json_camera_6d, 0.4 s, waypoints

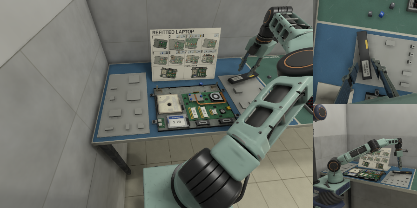R 520 -197 745, 12 56 82, 49 68 -54, 48. Base. Head -6 52. Camera 1398, 0 -62 -79
{"arm": {"position": [0.520, -0.197, 0.745], "rotation": [0.864, -0.466, 0.192, 0.490, 0.683, -0.541], "gripper": 0.048}, "base": [0.000, 0.000, 0.000], "head": [-0.104, 0.908]}

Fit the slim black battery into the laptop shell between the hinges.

{"arm": {"position": [0.542, -0.193, 0.763], "rotation": [0.922, -0.377, 0.094, 0.360, 0.737, -0.572], "gripper": 0.050}, "base": [0.000, 0.000, 0.000], "head": [-0.096, 0.901]}
